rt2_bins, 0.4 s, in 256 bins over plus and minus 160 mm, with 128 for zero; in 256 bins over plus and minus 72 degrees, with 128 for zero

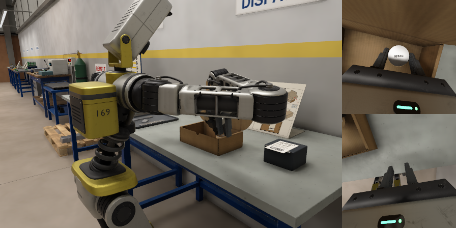R 346 -216 142, 17 0 -99, 0 -100 0, 30. L 528 -42 51, 46 2 -89, 3 -100 -1, 53. Base. Camera -353 -831 431, 58 78 -23, 80 -60 -2

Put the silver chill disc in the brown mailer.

0 128 128 128 128 128 128 186 128 128 105 128 128 127 155 128 128 128
